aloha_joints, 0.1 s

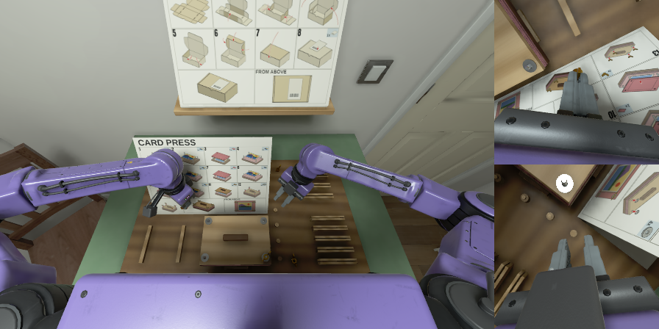R joints 59 56 100 118 -66 -87 -55, 370 -120 87, -21 34 -92, 68 72 11, 23. L joints 88 65 75 135 -73 -95 62, 344 202 120, -4 1 -100, 61 79 -1, 3. Torso joints 821. Base. Head 0 57. Camera 120 0 704, 54 0 -84, 0 -100 0
[1.531, 1.143, 1.301, 2.350, -1.269, -1.664, 1.074, 0.03, 1.025, 0.975, 1.748, 2.057, -1.155, -1.511, -0.966, 0.25, 0.821, 0.000, 0.000, 0.000, 0.001, 1.000]

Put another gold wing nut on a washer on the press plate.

[1.503, 0.893, 1.313, 2.347, -1.401, -1.584, 1.290, 0.00, 1.046, 0.890, 1.756, 1.910, -1.338, -1.475, -1.046, 0.25, 0.820, 0.000, 0.000, 0.000, 0.002, 1.000]
